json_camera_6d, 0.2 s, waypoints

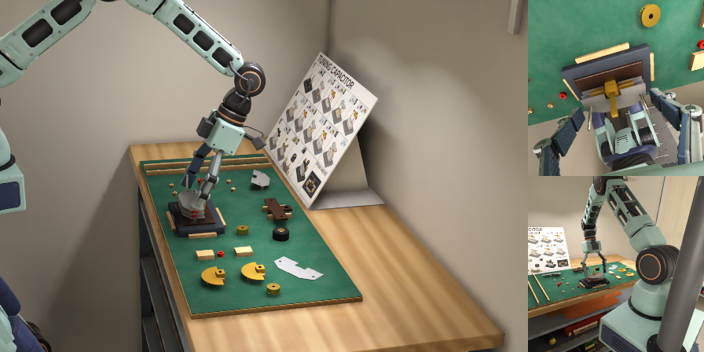R -157 37 1912, -45 86 24, 24 37 -89, 114. Base. Camera 851, 3 -92 -38
{"arm": {"position": [-0.157, 0.037, 1.912], "rotation": [0.858, 0.347, 0.379, 0.244, 0.374, -0.895], "gripper": 0.114}, "base": [0.000, 0.000, 0.000]}

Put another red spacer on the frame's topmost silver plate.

{"arm": {"position": [-0.156, 0.010, 1.901], "rotation": [0.857, 0.348, 0.379, 0.243, 0.374, -0.895], "gripper": 0.114}, "base": [0.000, 0.000, 0.000]}
